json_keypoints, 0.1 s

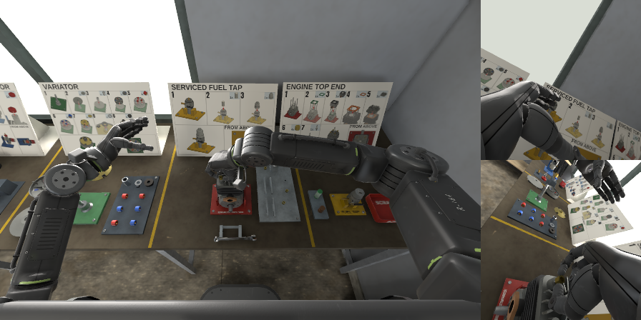R 430 56 186, 0 0 -100, 42 91 0, 6, tips 13 26 90, 18 53 92, 5 36 60, -8 33 54, -18 33 48. L 504 255 299, 38 -90 -22, -92 -35 -17, 81, tips 13 10 103, 18 -89 104, 3 -89 105, -11 -90 102, -24 -88 86. Base. Head 0 53. Camera 127 1 676, 60 0 -80, 0 -100 0
{"right": {"points": [430.0, 55.8, 305.8, 424.6, 44.5, 185.8, 435.4, 67.7, 185.8], "thumb": [13.4, 26.2, 89.7], "index": [17.6, 52.5, 92.2], "middle": [5.5, 36.3, 59.8], "ring": [-7.9, 33.2, 54.1], "little": [-17.8, 32.5, 47.8]}, "left": {"points": [458.7, 363.3, 325.1, 457.5, 238.0, 290.1, 550.4, 272.8, 307.0], "thumb": [12.6, 10.3, 103.3], "index": [17.8, -89.0, 104.3], "middle": [3.3, -89.5, 105.3], "ring": [-10.6, -90.1, 102.1], "little": [-23.6, -87.9, 85.7]}, "base": [0.0, 0.0, 0.000], "head": [-0.001, 0.921]}

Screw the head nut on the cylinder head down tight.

{"right": {"points": [430.1, 55.8, 305.9, 425.7, 46.4, 185.9, 434.8, 65.9, 186.0], "thumb": [4.4, 29.2, 89.7], "index": [24.6, 48.5, 92.2], "middle": [5.5, 36.3, 59.9], "ring": [-8.0, 33.3, 53.4], "little": [-17.7, 32.5, 47.8]}, "left": {"points": [458.9, 363.5, 325.1, 457.7, 238.2, 290.0, 550.6, 272.9, 307.0]}}
